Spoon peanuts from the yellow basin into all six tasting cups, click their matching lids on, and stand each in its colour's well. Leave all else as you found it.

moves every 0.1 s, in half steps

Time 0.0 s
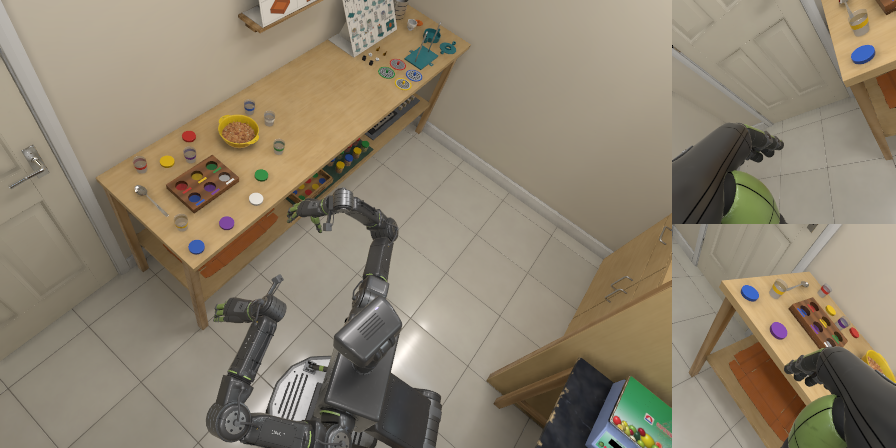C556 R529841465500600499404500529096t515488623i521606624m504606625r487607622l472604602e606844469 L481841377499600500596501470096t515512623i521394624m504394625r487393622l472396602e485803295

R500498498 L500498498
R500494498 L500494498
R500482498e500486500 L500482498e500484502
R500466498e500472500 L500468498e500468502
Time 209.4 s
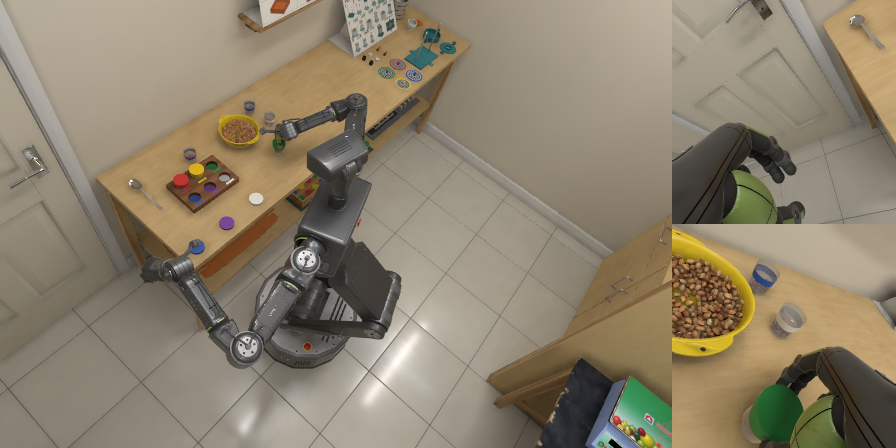C556 R500874588498600501486499599050t515514624i524579625m506579624r490543556l478542551e573811594 L416845407500600500590500457026t515474625i524433626m506433626r490460566l479461560e489812342

R502526500
Re492494499
hold
hold
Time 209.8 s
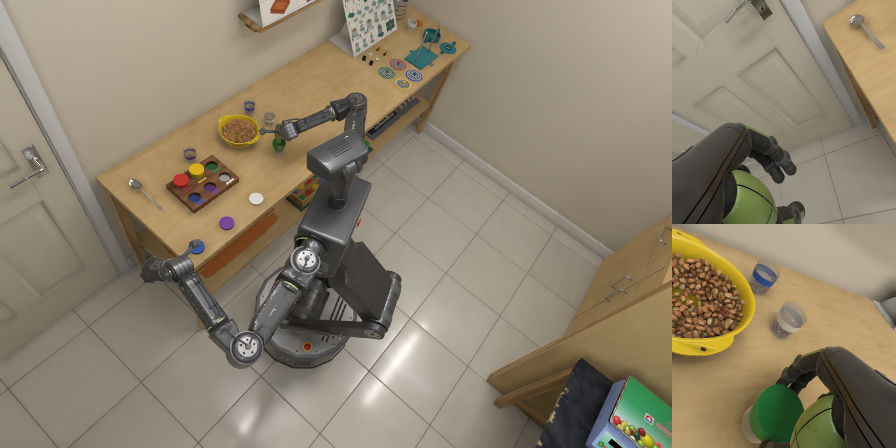C556 R500874588498600501486498599050t515513624i524579625m506579624r490543556l478542551e573810594 L416845407500600500590500457026t515474625i524433626m506433626r490460566l479461560e489812342

hold
R502504498
R500482498
R491458495
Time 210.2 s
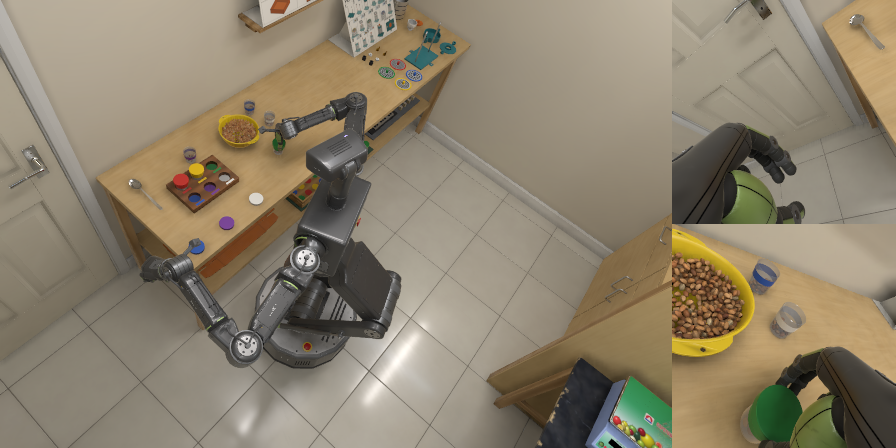C556 R500872588500600500486500599051t515514624i524579625m506579625r490543556l478542551e573810594 L416845407500600500590500457026t515474625i524433626m506433626r490460566l479461560e489812342

R474442486
R447454471500498498500
R421472457500496498500
R410488452500494500500t502534492
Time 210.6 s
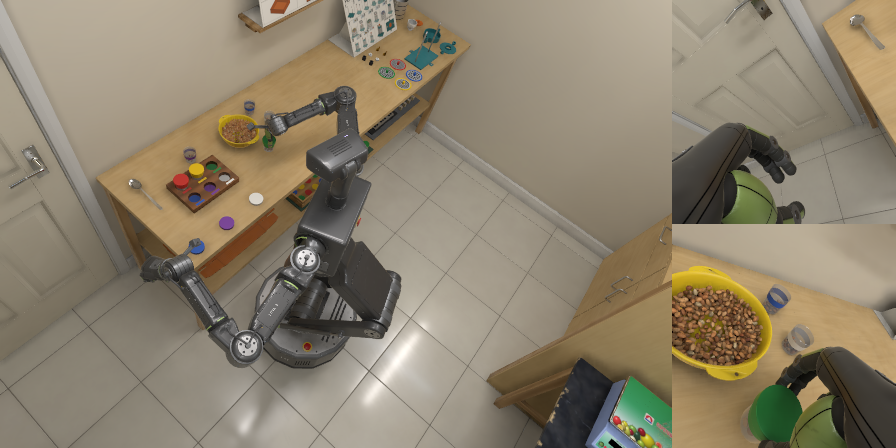C556 R487864581500600500484500599051t515514624i524579625m506579625r490543556l478542551e560804593 L416845407500600500590500457026t515474625i524433626m506433626r490460566l479461560e489812342

R407494453500494500500e395470482
R409496454500494500500
R410494452
R412494452500496502500
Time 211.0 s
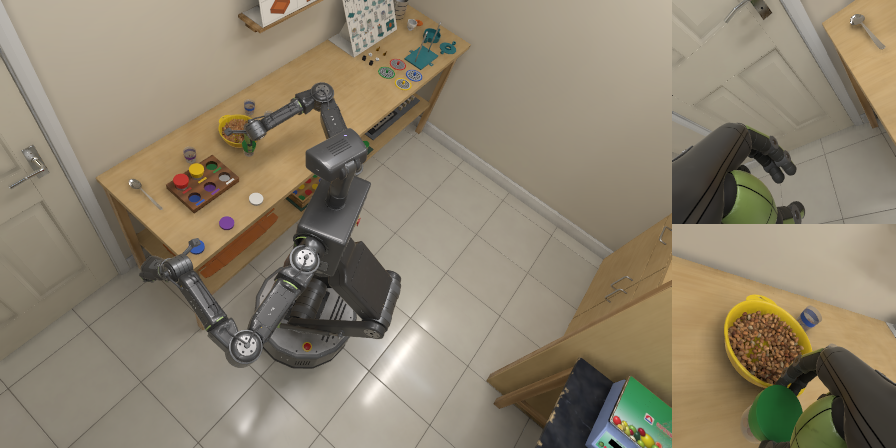C556 R466863570501600500480500598051t515513624i524579625m506579625r490543556l478542551e537799588 L415845407500600500590500457026t515474625i524433626m506433626r490460566l479461560e489812342

R412494452500494502500
R411494454500494502500e417490453
R411496454500494502500
R411494454500494502500
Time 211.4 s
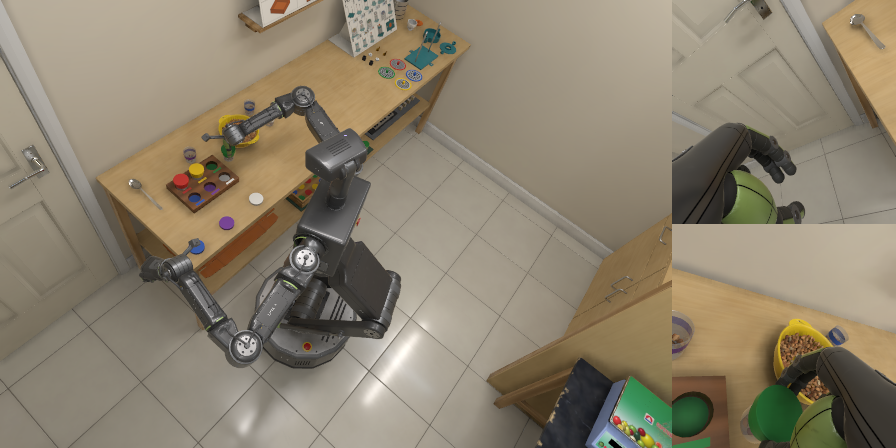C556 R446863560500600500476500597051t515513624i524579625m506579625r490543556l478542551e518798578 L415845407500600500590500457026t515474625i524433626m506433626r490460566l479461560e489812342

R415496454500496500500
R427496460500496500500
R443496470500496502500
R472496486
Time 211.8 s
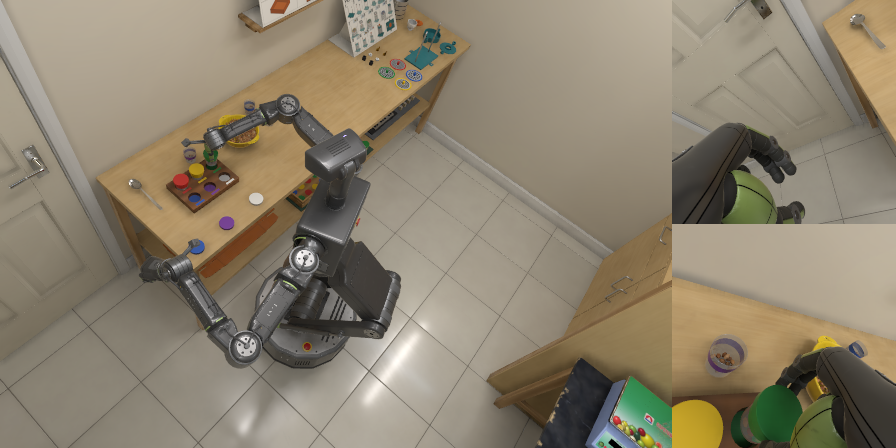C556 R431862552501600500473500596051t515513624i524579625m506579625r490543556l478542551e505800566 L415846407500600500590500457026t515474625i524433626m506433626r490460566l479461560e489812342

R494496497
hold
hold
hold
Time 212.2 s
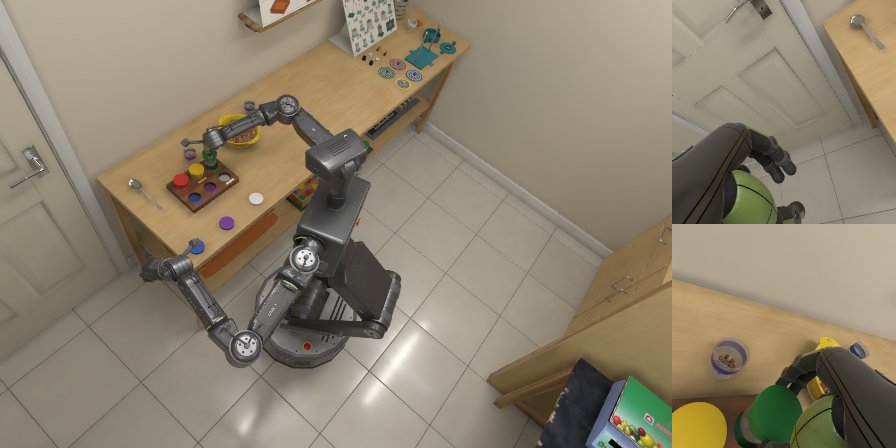C556 R431862552500600500473500596051t515513624i524579625m506579625r490543556l478542551e505800566 L415845407500600500590500457026t515474625i524433626m506433626r490460566l479461560e489812342

hold
hold
R502498502
hold
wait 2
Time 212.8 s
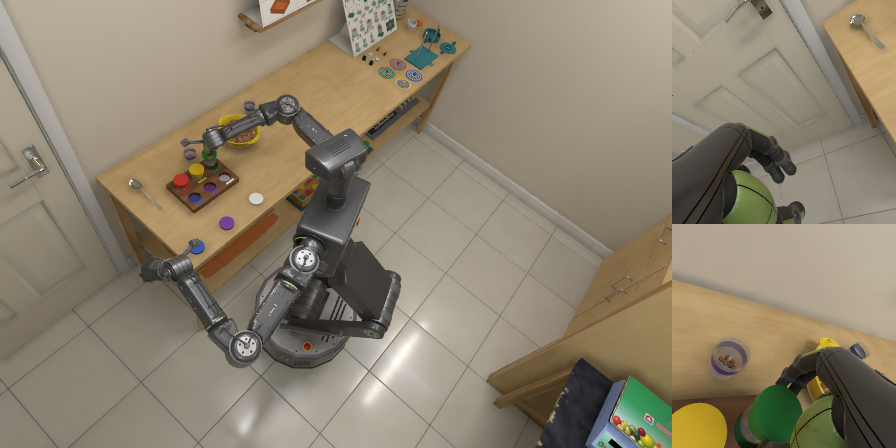C556 R431862552500600500473500596051t515513624i524579625m506579625r490543556l478542551e505800566 L415845407500600500590500457026t515474625i524433626m506433626r490460566l479461560e489812342

R508514499504500503500
R511528495506500503500
R508530497504500503500e493510495
R504526501e495506495
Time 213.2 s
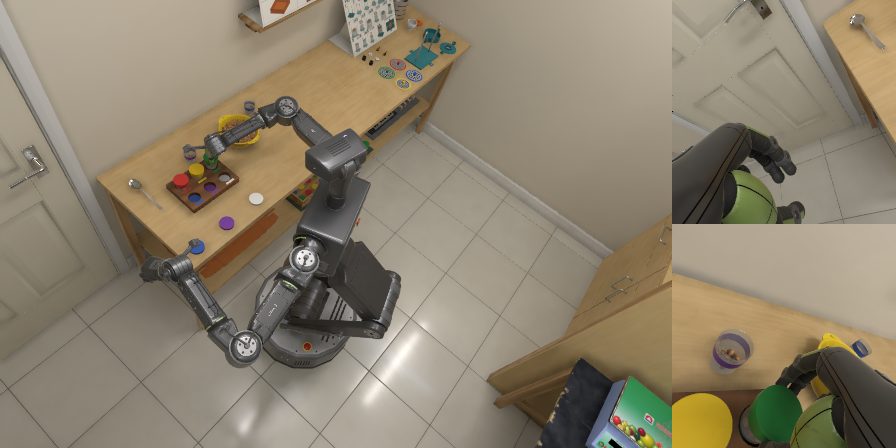C556 R432868552499600503473497596051t515514624i524579625m506579625r490543556l478542551e504802565 L415845407500600500590500457026t515474625i524433626m506433626r490460566l479461560e489812342

R502524500
R502524500
R502514502
hold
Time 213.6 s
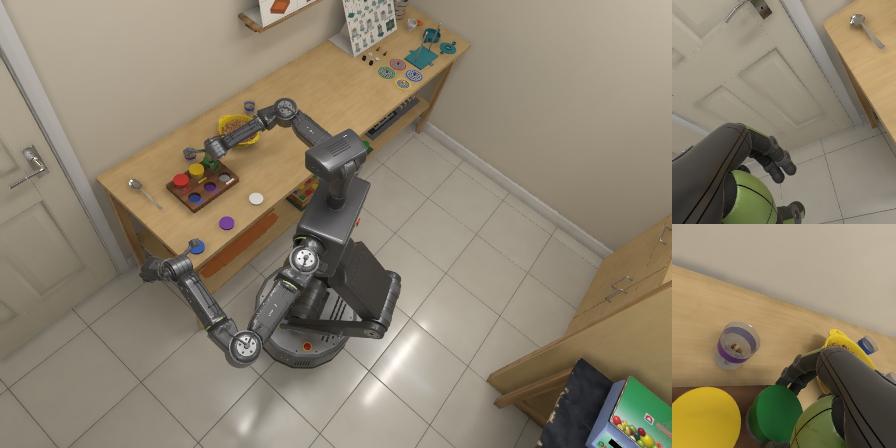C556 R432872551498600503473497596051t515513624i524579625m506579625r490543556l478542551e504804565 L415845407500600500590500457026t515474625i524433626m506433626r490460566l479461560e489812342

hold
hold
Rt502528495i499486498m500487497
R504498501t501511499i500495500m500495499
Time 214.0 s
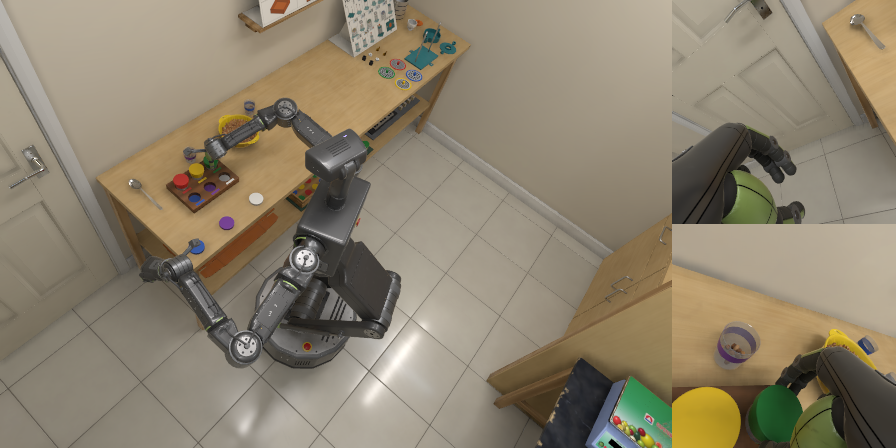C556 R432872551498600503473497596051t515513624i524579625m506579625r490543556l478542551e504804565 L415845407500600500590500457026t515474625i524433626m506433626r490460566l479461560e489812342

Rt500499500i500501500m500501500
R502494500502500500500t500497500i499503500m500503500
R504476501t500496500i499505500m500505500
R511456495500500500500t500488500i500513500m500513500r500499502l500500502
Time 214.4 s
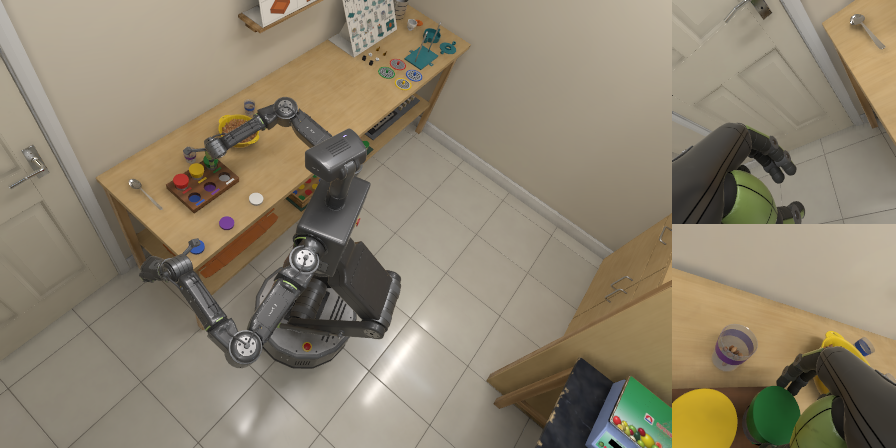C556 R433869551499600503473496596060t515509624i523584625m506583625r490543556l478542551e504803565 L415845407500600500590500457026t515474625i524433626m506433626r490460566l479461560e489812342

R539464477498498500500t500490500i500509500m500511500r500498506l500499504
R568484457498494500500t500495500i500505500m500505500r500499504l501497504e522480519
R583496449500492500500r500499503l501498505
R586496447500494500500i500499500r500498504l500500503
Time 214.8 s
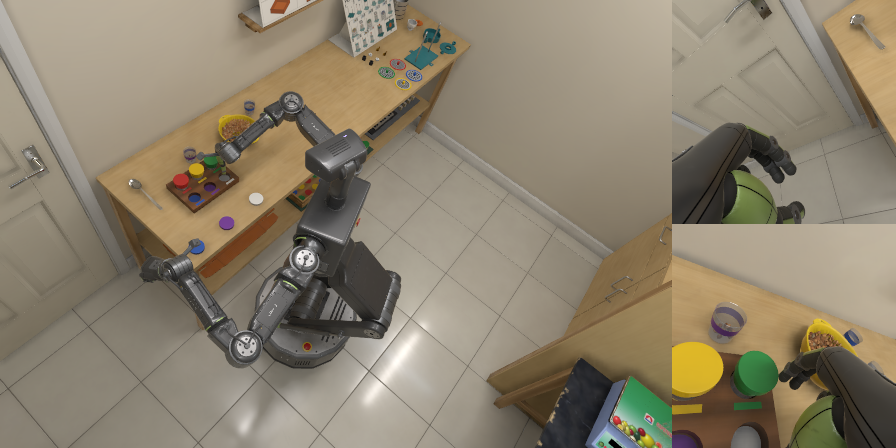C556 R444865543498600503470497595075t515502624i524591625m506592625r490541561l479539556e508799569 L415845407500600500590500457026t515474625i524433626m506433626r490460566l479461560e489812342

R586498445498494498500t500501500l500500503
R586500445496494497500r500499503e507492505
R586500445498494498500e501476494
R586500445498494498500r500501501l500500501e496468485
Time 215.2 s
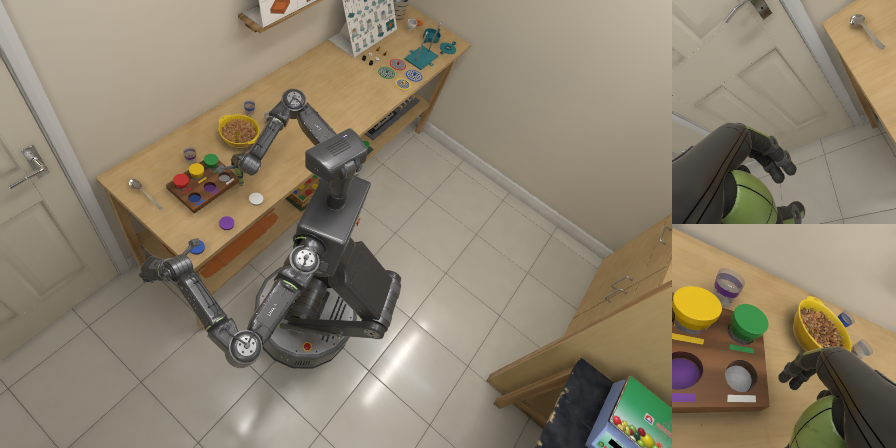C556 R465865530499600502465498594074t515502624i524591625m506591625r490539565l478539559e510796570 L415845407500600500590500457026t515474625i524433626m506433626r490460566l479461560e489812342

R586506443498494498500r500501501e489466476
R582512446498494498500r500501501e484470472
R562524460498494498500e479492475
R540532475e478512481
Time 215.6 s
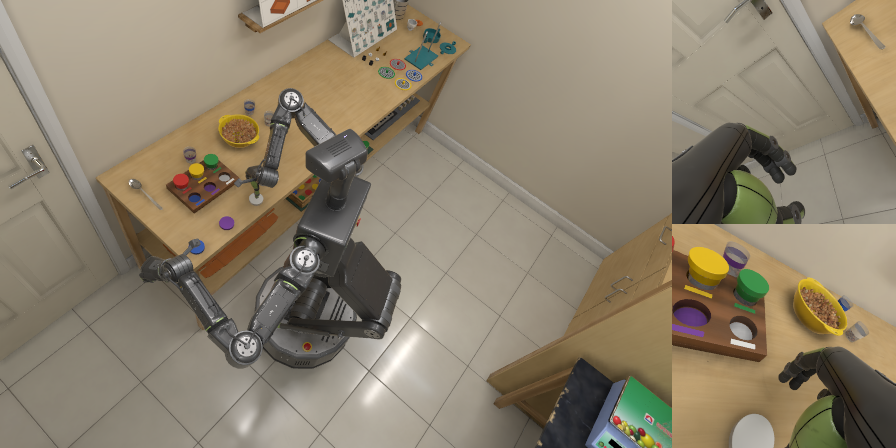C556 R479868521500600501461499592074t515502624i524591625m506591625r490540566l478540559e507791565 L415845407500600500590500457026t515474625i524433626m506433626r490460566l479461560e489812342

R521524491
R508508499
hold
hold
R504520499
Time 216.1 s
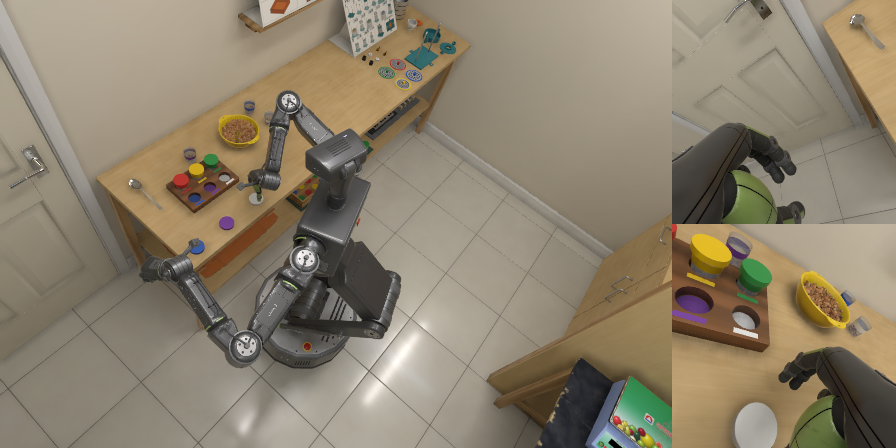C556 R481871519500600500461500592074t515502624i524591625m506591625r490540566l478540559e505793564 L415845407500600500590500457026t515474625i524433626m506433626r490460566l479461560e489812342

R508542499
R508550501
R506548501
R504542501
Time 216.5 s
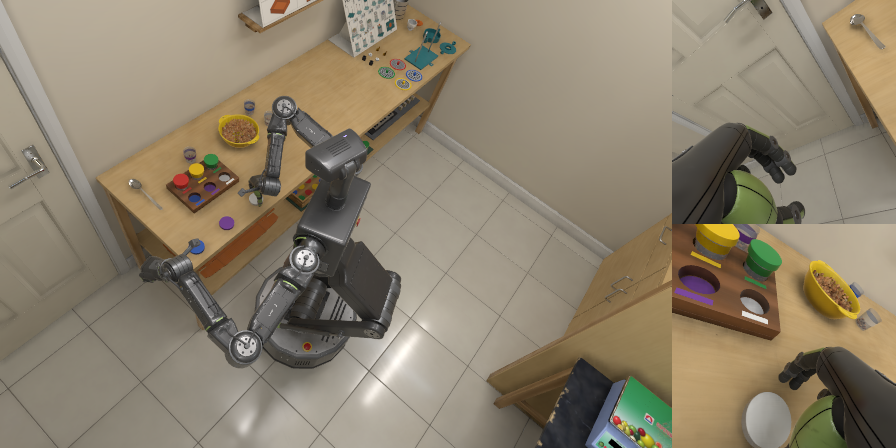C556 R483881519501600500461500592074t515502624i524591625m506591625r490540566l478540559e502800563 L415845407500600500590500457026t515474625i524433626m506433626r490460566l479461560e489812342

R504534501
R502518500
hold
hold
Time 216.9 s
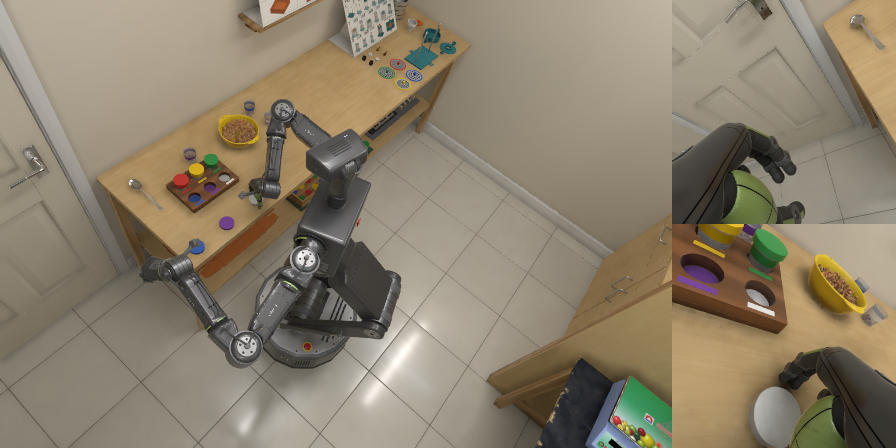C556 R483885519500600500461500592074t514502624i524591625m506591625r490540566l478540559e502803563 L416845407500600500590500457026t515474625i524433626m506433626r490460566l479461560e489812342

Rt501501500
Rt501506500i500495500m500494501
R502504500
R502500500t501507501i500495500
R502500500t501507500i500495500
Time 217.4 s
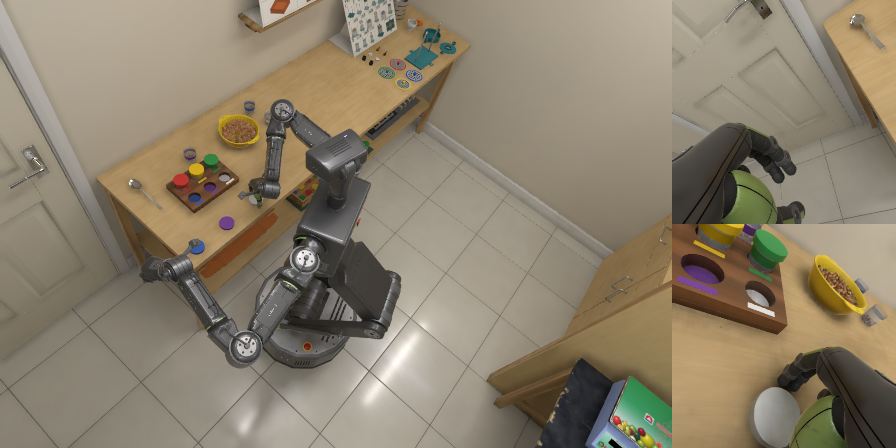C556 R482884519500600500461500592066t515506624i524585625m506588625r490540566l478540559e502803562 L415845407500600500590500457026t515474625i524433626m506433626r490460566l479461560e489812342

R502500500i500495500m500495500
Ri500495500m500495500
Rt500505500i500495500m500495500
Rt500505500i500495500m500495500
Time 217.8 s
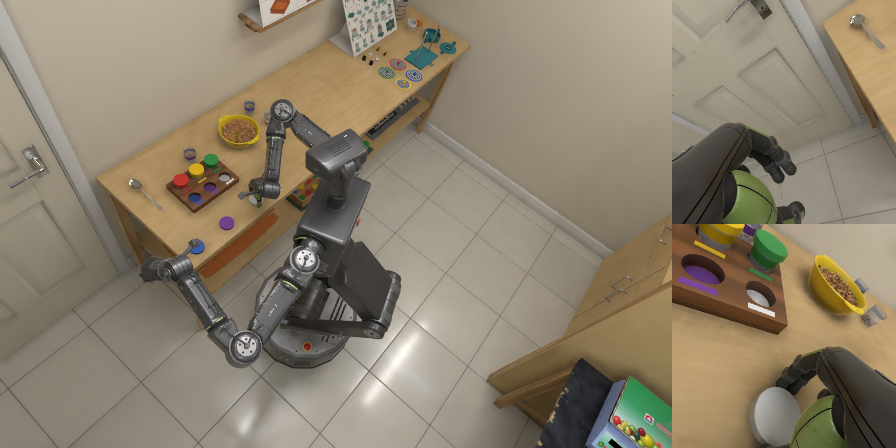C556 R482884519500600500461500592057t515510624i524580625m506584625r490540566l478540559e501803562 L415845407500600500590500457026t515474625i524433626m506433626r490460566l479461560e489812342

R504498503t500501500i500500499m500495500e500490500
R504484517500498502500i500501500m500495500
R505470537502494502500m500495500
R507468568505492505500t500507500i500497500m500498499
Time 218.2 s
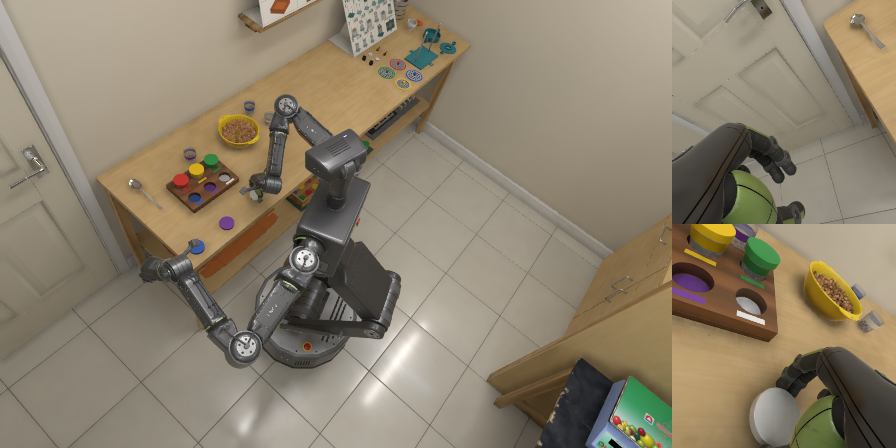C556 R483881524499600501458498591056t515509624i524580625m506579626r490540566l478540559e505799565 L415845407500600500590500457026t515474625i524433626m506433626r490460566l479461560e489812342

R510474590507488505500t501521498i499490499m500493498r500500498l501500498
R511476600509486505500t502533494i499485498m500487496r500500497e591472573
R511476602509486507500t502534493i498484498m500484496l501501497e607488573
R511478602507488507500t502534492i498482497m500482495r500500497e627522577
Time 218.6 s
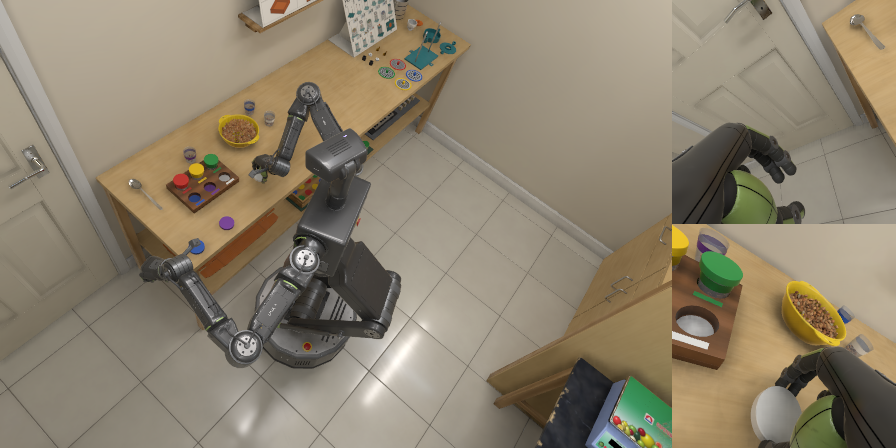C556 R484876546494600507449491586051t515513624i524579625m506580625r490540563l479540557e525795581 L415845407500600500590500457026t515474625i524433626m506433626r490460566l479461560e489812342

R511478602507488507500r500500497l500500498e644548573
R510478604509486507500l500500498e650558556
R512478605511486508500r500500497l500500498e647550536
R512478605509488507500e639542516
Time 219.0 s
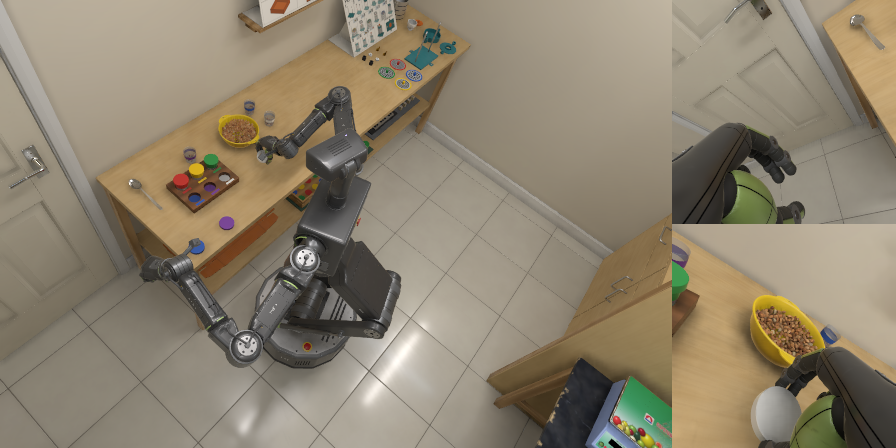C556 R485871569488599512442483579051t515513624i524578625m506579625r490540560l479540554e556805593 L415845407500600500590500457026t515474625i524433626m506433626r490460566l479461560e489812342

R513476603509488505500r500501497l500501498e629542503
R511478602509486505500e616536491
R511478602509486507500
R511478602509486507500r500501498l500501498
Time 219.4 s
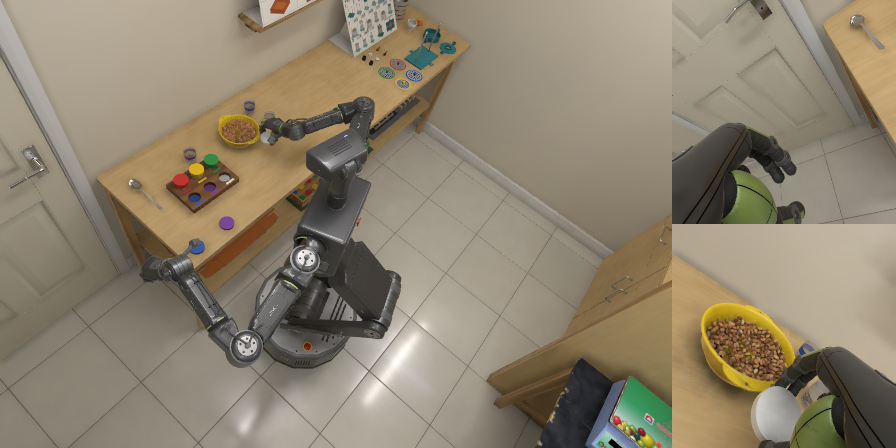C556 R487867591482597516435476572051t515513624i524578625m506579625r490541557l478541552e582813592 L416845407500600500590500457026t515474625i524433626m506433626r490460566l479461560e489812342

R511478602509486507500
R509478602509486507500
R509478602507486507500r499502499
R509478602507486507500
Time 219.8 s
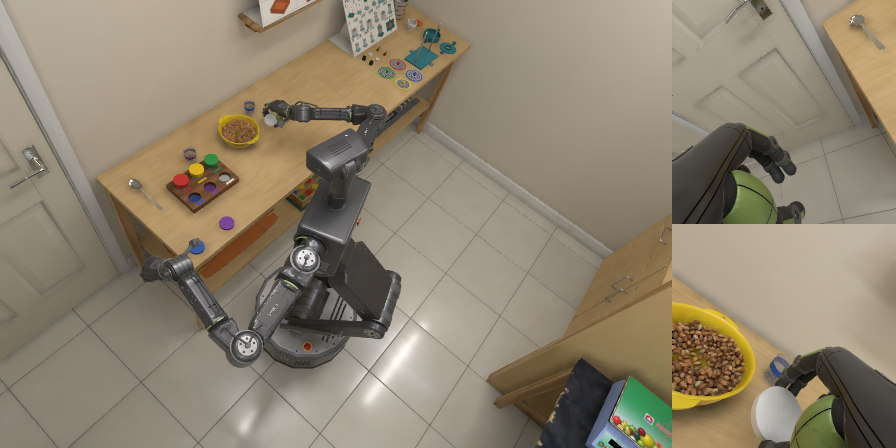C556 R489862614475595520429469563051t515513624i524578625m506579625r490543556l478542551e594817588 L416845407500600500590500457026t515474625i524433626m506433626r490460566l479461560e489812342

R507478598509488507500
R507480584509490505500
R505484565505490505500
R503490537504494503500
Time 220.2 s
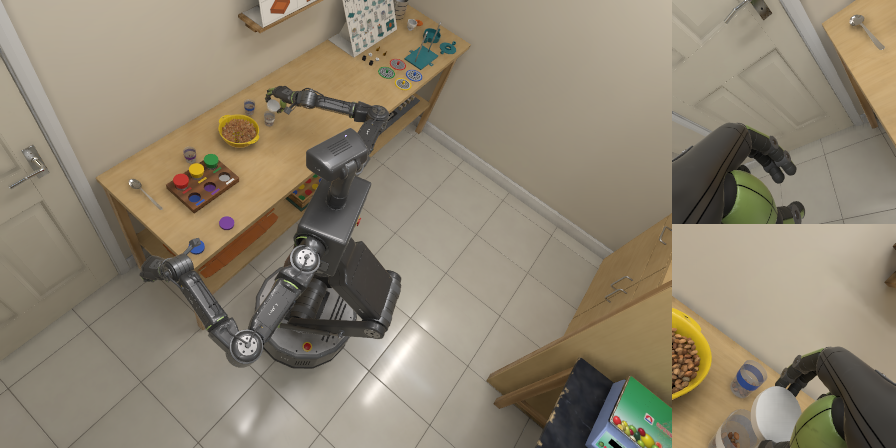C556 R490859629470593522426463556051t515513624i524578625m506579625r490543555l478542551e597817587 L416845407500600500590500457026t515474625i524433626m506433626r490460566l479461560e489812342

hold
hold
hold
hold
hold
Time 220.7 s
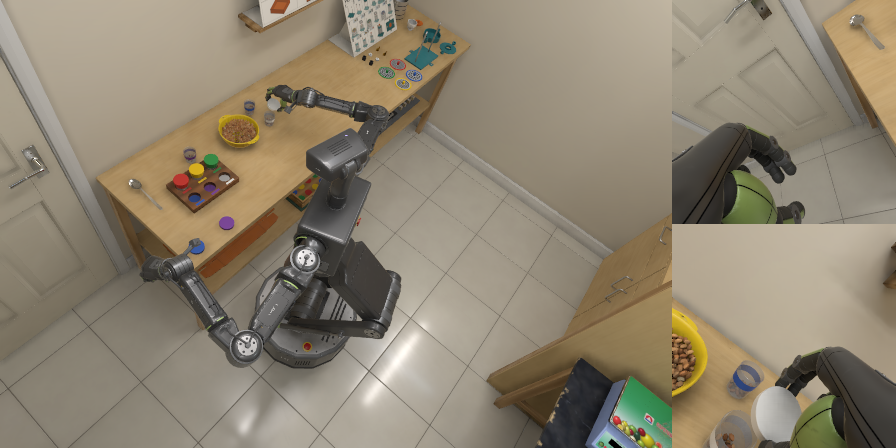C556 R490858631470593523426462555051t515513624i524578625m506579625r490543556l478542551e596817587 L416845407500600500590500457026t515474625i524433626m506433626r490460566l479461560e489812342

R499500496
hold
hold
hold
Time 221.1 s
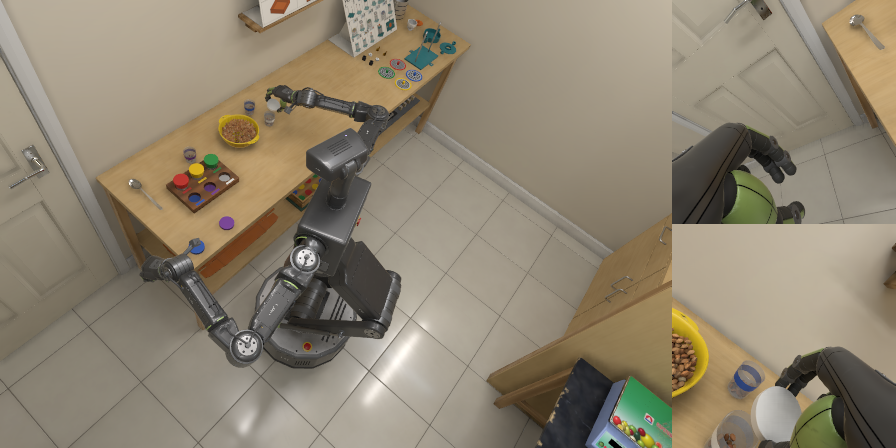C556 R490858631470593523426462555051t515513624i524578625m506579625r490543556l478542551e596817587 L416845407500600500590500457026t515474625i524433626m506433626r490460566l479461560e489812342

R495520489
R491542479
R492546481
R495536491
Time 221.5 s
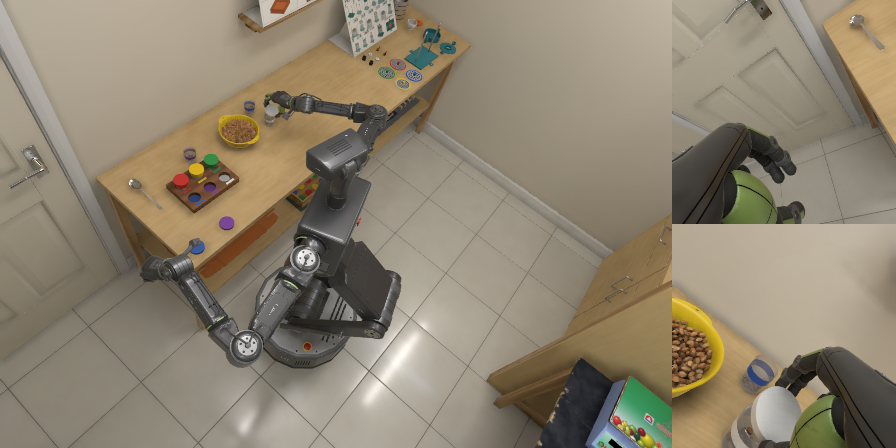C556 R488865627470593522426463555051t515513624i524578625m506579625r490543555l478542551e595817588 L416845407500600500590500457026t515474625i524433626m506433626r490460566l479461560e489812342

R496524497
R496516503
R491506507
R489500509
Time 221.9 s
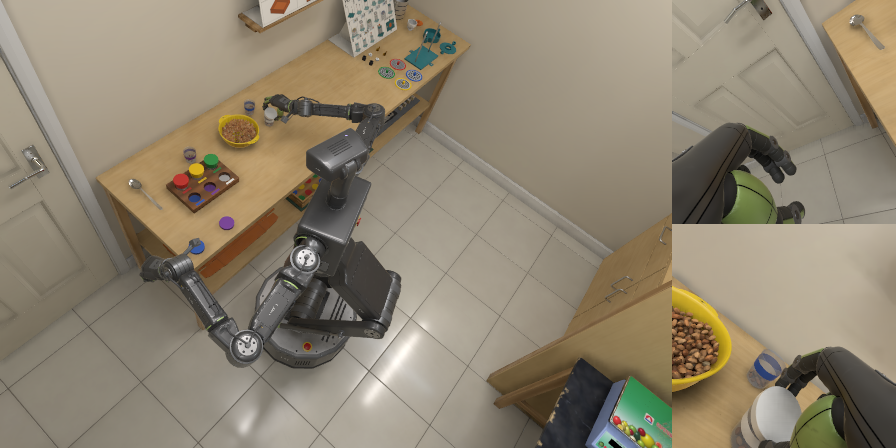C556 R487870628470593522426463555051t515513624i524578625m506579625r490543555l478542551e593816589 L416845407500600500590500457026t515474625i524433626m506433626r490460566l479461560e489812342

R491500507495500493500
R493500505488500484500
R494500503485500478500
R494502503481500475500
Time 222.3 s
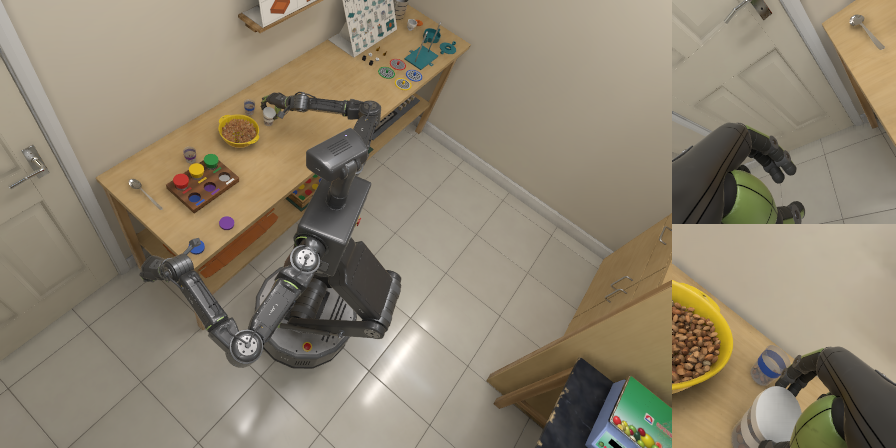C556 R486870629480597516423474558051t515513624i524578625m506579625r490543555l478542551e588815591 L416845407500600500590500457026t515474625i524433626m506433626r490460566l479461560e489812342

R492504503479500475500
R494504503481500475500
R496502501486500480500e463482507
R500500498490500487500
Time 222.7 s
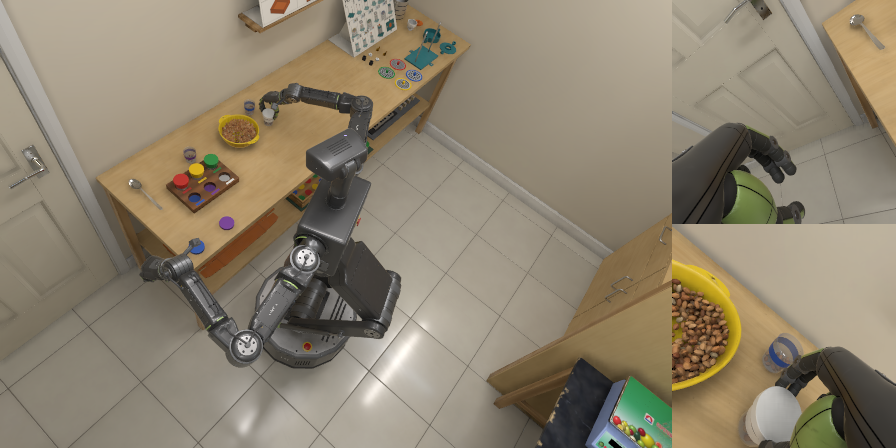C556 R485872630497600502420496560051t515513624i524578625m506579625r490543555l478542551e579812593 L415845407500600500590500457026t515474625i524433626m506433626r490460566l479461560e489811342

R503506496495500493500
R504514499
R502516498
R502522500
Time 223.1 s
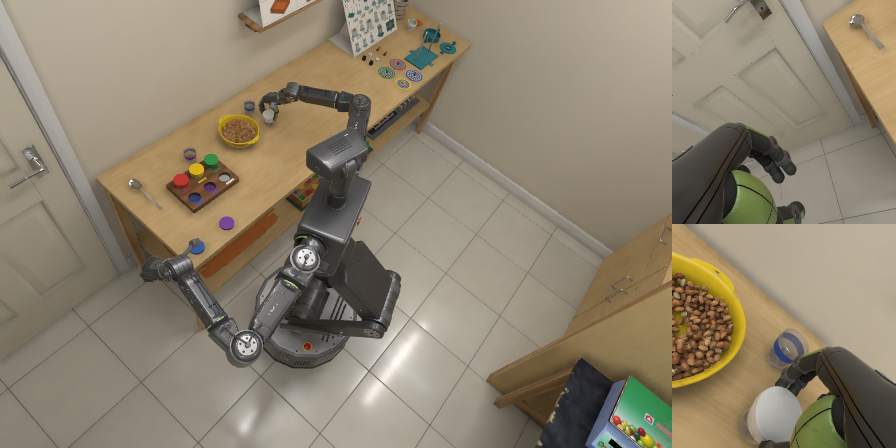C556 R485873629499600500420499560051t515513624i524578625m506579625r490543555l478542551e577811593 L416845407500600500590500457026t515474625i524433626m506433626r490460566l479461560e489811342

R502528500m499483497
R502534500
R502534500
hold
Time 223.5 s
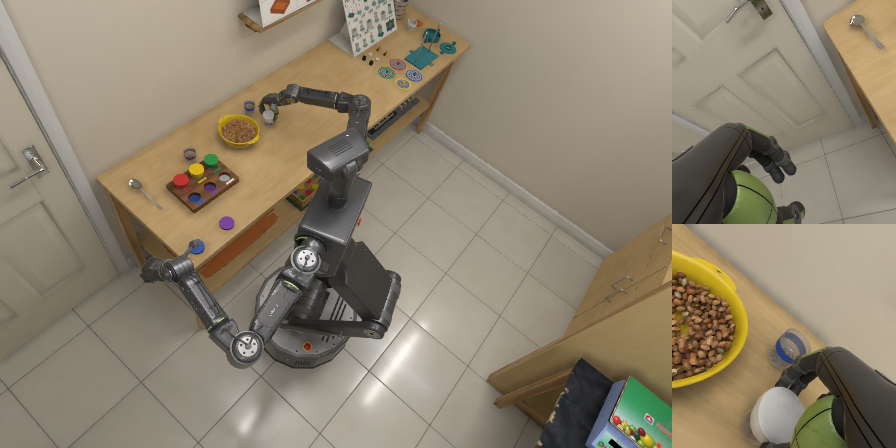C556 R485874629498600501420498560050t514512624i523577625m505578625r490543555l478542551e577811593 L416845407500600500590500457026t515474625i524433626m506433626r490460566l479461560e489811342

hold
R506506503
R506482503
R502450500
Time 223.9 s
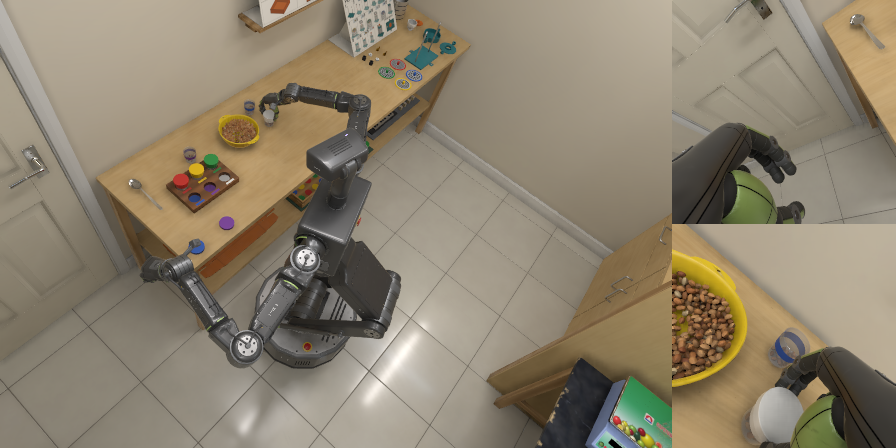C556 R485873629500600500420500560050t514513624i524577625m505579626r490543555l478542551e578811593 L416845407500600500590500457026t515474625i524433626m506433626r490460566l479461560e489811342

R495422489500496500500m500483495
R487416462500488500500
R474428434500482500500
R463454412500476500500
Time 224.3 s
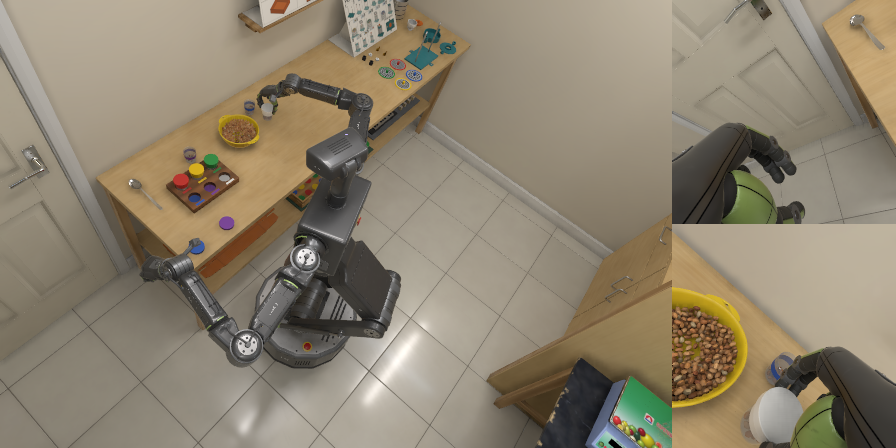C556 R482857622500600500416500554050t514512624i524577625m505578626r490543555l478542551e578810593 L416845407500600500590500457026t515474625i524433626m506433626r490460566l479461560e489811342

R458478404500472500500
R457492399500470500500
R455498397500470500500e469484502
R455500397500470500500
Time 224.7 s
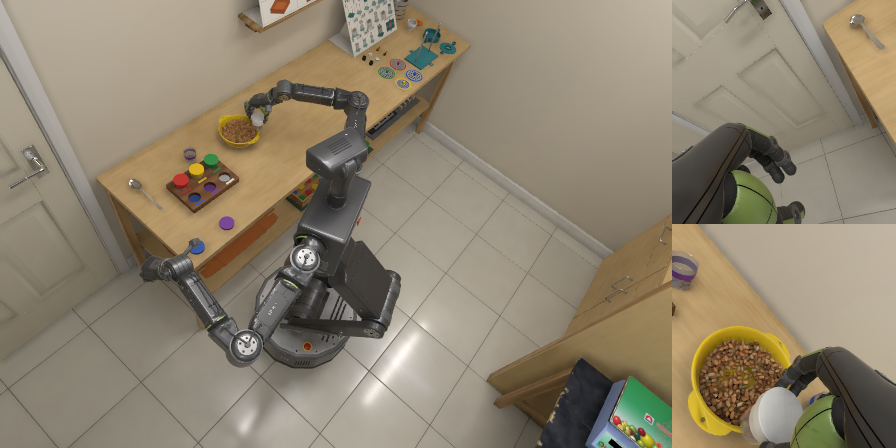C556 R473855600500600501406500534050t514512624i524577625m505578626r490543555l478542551e573808594 L416845407500600500590500457026t515474625i524433626m506433626r490460566l479461560e489811342

R457496399500470500500
R457498397498470500500
R457498397498470500500
R457498399500470500500
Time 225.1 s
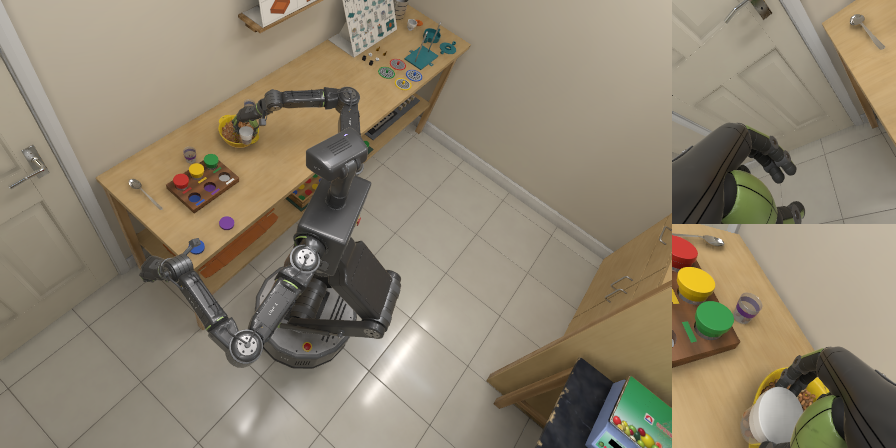C556 R463855578500600500401500512050t514512624i524577625m505578626r490543555l478542551e562805594 L415845407500600500590500457026t515474625i524433626m506433626r490460566l479461560e489811342

R457498399500470500500e438482494
R457498397500470500500e433478489
R457498397500470502500e429482485
R457506399500470502500e424490480
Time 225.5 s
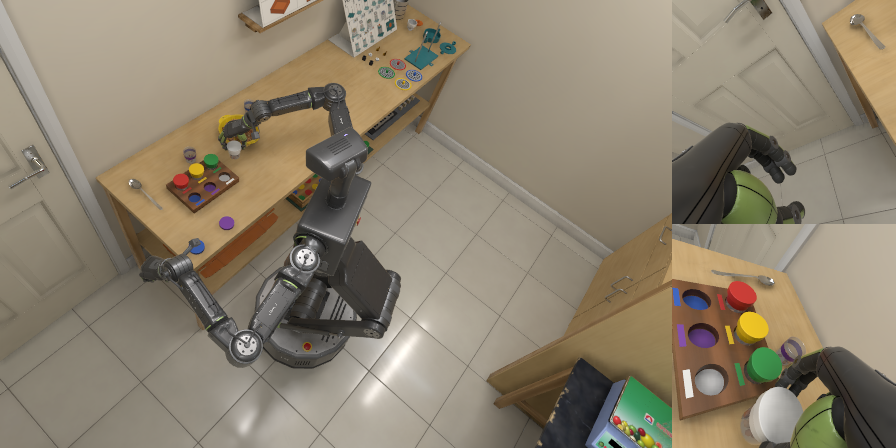C556 R453855556500600501401500489050t514512624i524577625m505578626r490543555l478542551e547801591 L415845407500600500590500457026t515474625i524433626m506433626r490460566l479461560e489811342

R460514406498472500500
R471530430498480500500
R483542457500488502500
R494530481500494502500
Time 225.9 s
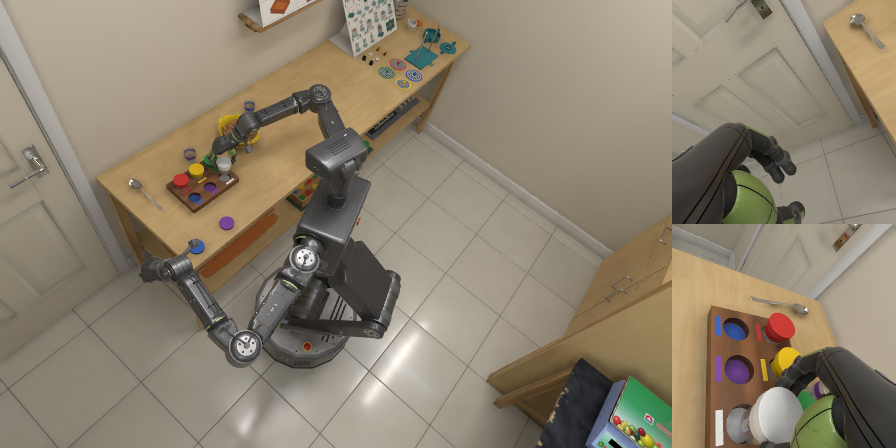C556 R447861540500600500403501474050t514512624i524577625m505578626r490543555l478542551e534802587 L415846407500600500590500457026t515474625i524433626m506433626r490460566l479461560e489811342

R501508496
hold
hold
hold
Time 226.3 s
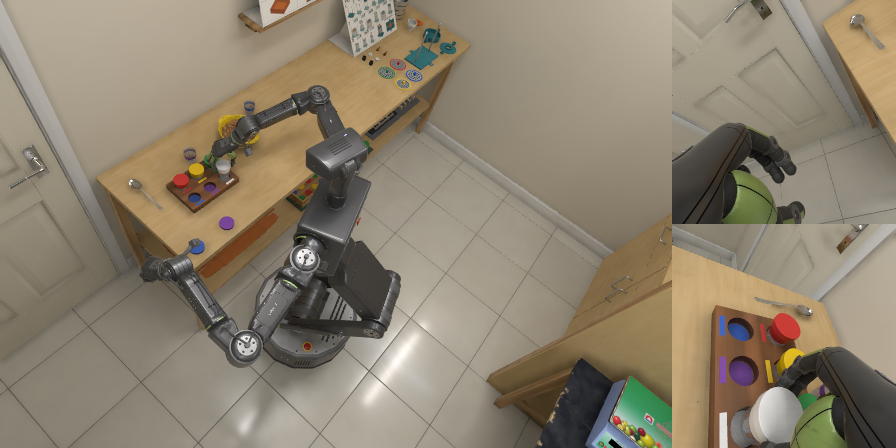C556 R446863539500600500404500473050t514512624i524577625m505578626r490543556l478542551e533803587 L415845407500600500590500457026t515474625i524433626m506433626r490460566l479461560e489811342

hold
R504498503
R503498504
hold
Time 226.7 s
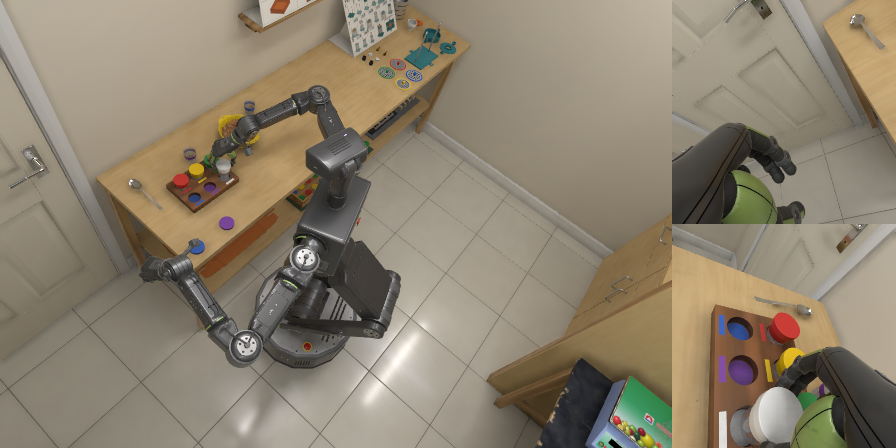C556 R446863539500600500404500473050t514512624i524577625m505578626r490543556l478542551e534803587 L415845407500600500590500457026t515474625i524433626m506433626r490460566l479461560e489811342

hold
hold
R504512497501500504500
R507528493503500508500
R507532495
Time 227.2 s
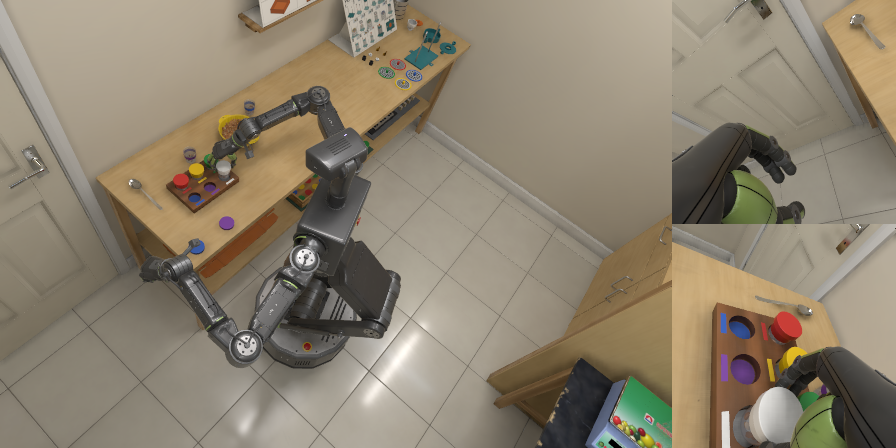C556 R447866539497600501404497473050t514512624i524577625m505578626r490543556l478542551e534804588 L415845407500600500590500457026t515474625i524433626m506433626r490460566l479461560e489811342

R502528500t502535492m501483494
R502526500
R502524500
R502514500
